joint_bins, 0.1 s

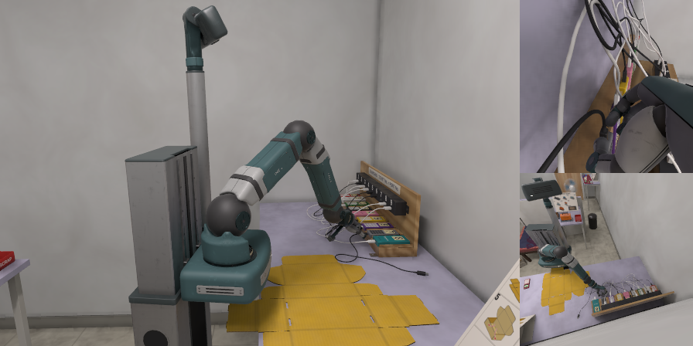R joints -54 52 99 -33 -61, 480 546 41, 76 16 -63, -15 99 7, 9, tips 17 30 107, 18 64 108, 6 44 74. Torso joints 590. Base. Camera 264 -845 580, -14 97 -20, 99 14 -3

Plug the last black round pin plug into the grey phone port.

126 129 132 119 118 23 128 128 128 128 128 128 128 128 128 128 128 128 128
